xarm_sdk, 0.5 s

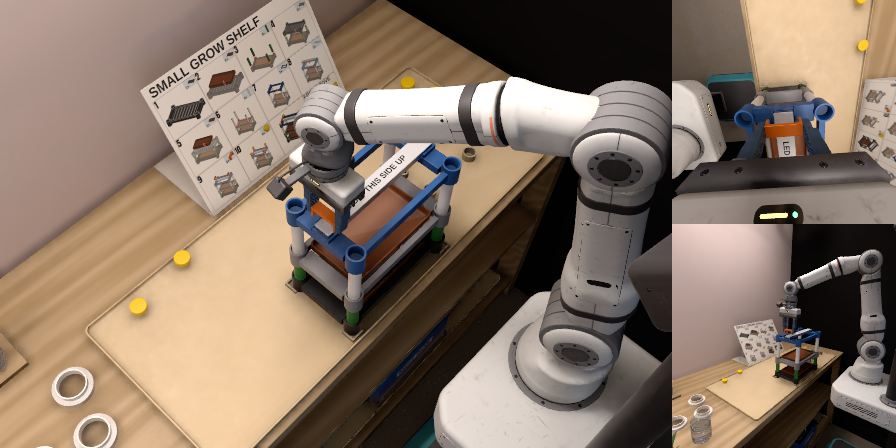R 449 159 311, 0 0 -100, 100 3 0, 50. Base. Camera -27 625 1286, 39 -40 -83, -71 -70 0
arm.set_servo_cartesian([449.0, 159.0, 310.9, 180.0, -0.2, 91.7])
arm.set_gripper_position(388)
base.move(0.0, 0.0, 0.0)

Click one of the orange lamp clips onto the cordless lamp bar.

arm.set_servo_cartesian([448.7, 158.7, 298.9, 179.9, -0.2, 91.7])
arm.set_gripper_position(289)
